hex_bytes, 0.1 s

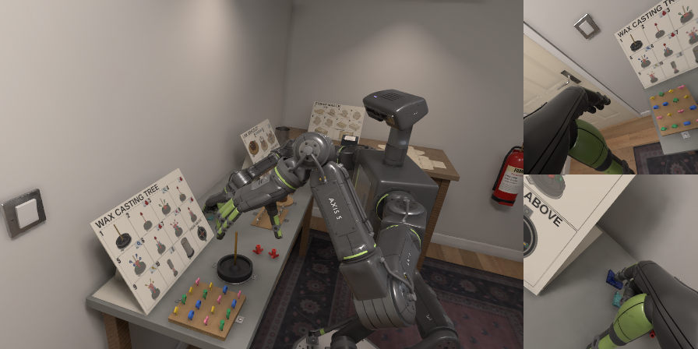R -152 720 1145, -2 100 0, -98 -2 20, 72, tips 15 -12 123, 15 106 124, 7 43 74, -10 40 66, -21 39 60. L 2 376 563, -1 100 0, 100 1 -7, 96, tips 15 12 123, 21 -106 124, 4 -106 125, -13 -107 122, -28 -104 102. Base. Camera 736, 3 40 92, 100 -7 0

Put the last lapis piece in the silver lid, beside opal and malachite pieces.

80280D7B57F68017FF62C80088D80A7F87AF7FC800800800800800800800800800800800800800800800000800800800800800800800800800800800800800800800800800800
